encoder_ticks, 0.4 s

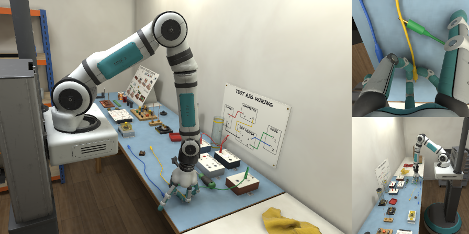R joints 22 47 124 12 13 23, 411 -125 -2, -5 7 -100, 55 -83 -8, 6, tips 0 -3 131, 106 -34 135, 13 17 130, -7 6 131, -104 -34 136. Torso joints 784. Base. Camera -39 -802 665, 47 80 -36, 87 -48 7
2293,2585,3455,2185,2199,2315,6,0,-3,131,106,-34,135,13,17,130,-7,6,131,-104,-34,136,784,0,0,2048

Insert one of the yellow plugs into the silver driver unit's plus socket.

2294,2564,3465,2175,2213,2324,0,0,4,125,100,-32,140,9,13,127,0,0,126,-93,-31,143,784,0,0,2048
